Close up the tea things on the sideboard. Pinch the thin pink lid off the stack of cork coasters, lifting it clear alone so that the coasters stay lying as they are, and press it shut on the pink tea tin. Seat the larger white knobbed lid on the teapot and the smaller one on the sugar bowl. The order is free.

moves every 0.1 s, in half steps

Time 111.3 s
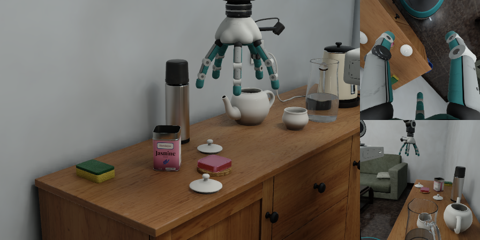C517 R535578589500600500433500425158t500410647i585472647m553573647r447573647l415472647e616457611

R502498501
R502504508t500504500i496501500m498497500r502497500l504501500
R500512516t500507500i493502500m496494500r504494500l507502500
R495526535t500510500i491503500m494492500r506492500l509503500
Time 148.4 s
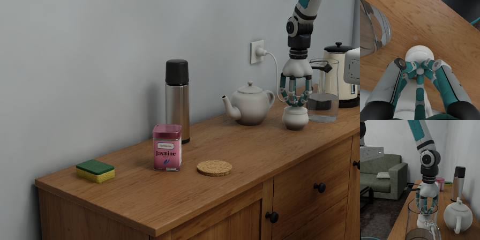C517 R600630738500600500408500461019t500483646i517494647m510514647r489515647l483494647e624484686

R501468498t500492500i508498499m505507499r495507499l490497499
R504444493t500489501i511497500m506509500r494509500l489497500
R506426486t500488501i511496500m507509500r493509500l489496500
R512428476t500491500i509497500m505507500r495507500l492497500
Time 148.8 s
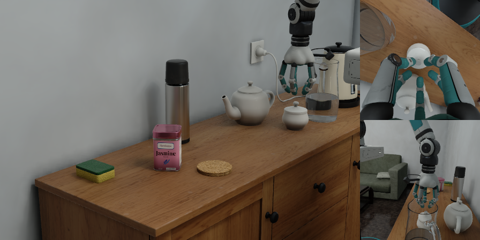C517 R601618736500600500408500461043t500470646i527491646m517524646r483524646l472491647e627476680

R516442469t500495500
R513462473
R510478483l499500500
R506490490
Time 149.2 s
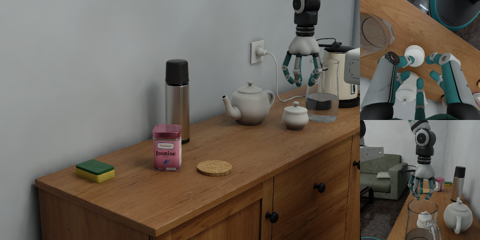C517 R603611731500600500408500461049t500467646i531490646m519526646r481526646l469490647e630469674

hold
hold
hold
hold
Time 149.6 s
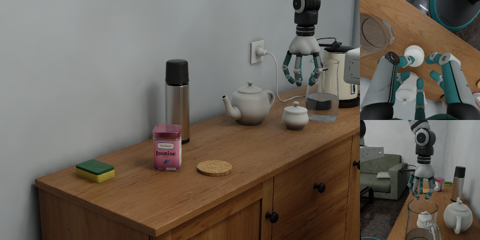C517 R603611731500600500408500461050t500467646i531490646m519526646r481527646l469490647e630468673

hold
hold
hold
hold
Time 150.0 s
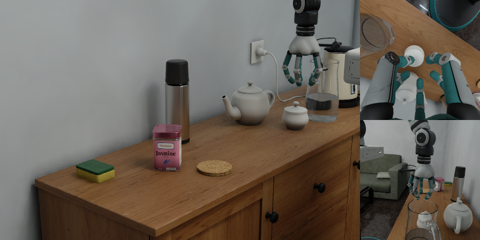C517 R603611731500600500408500461050t500467646i531490646m519526646r481527646l469490647e630468673

done
